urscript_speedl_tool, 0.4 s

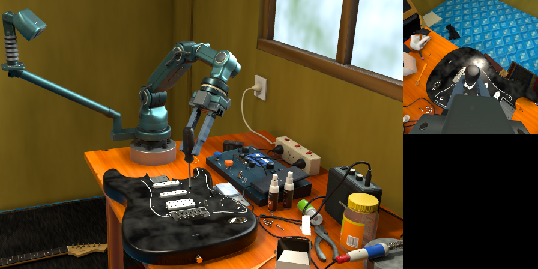R -14 446 1137, -34 81 -48, -81 0 59, 26. Camera 1359, 1 34 94, 100 -3 0

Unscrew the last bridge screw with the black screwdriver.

speedl(in_tool([0.064, -0.013, 0.084, 0.00, 0.17, 0.00]), a=5)
rq_move(255)
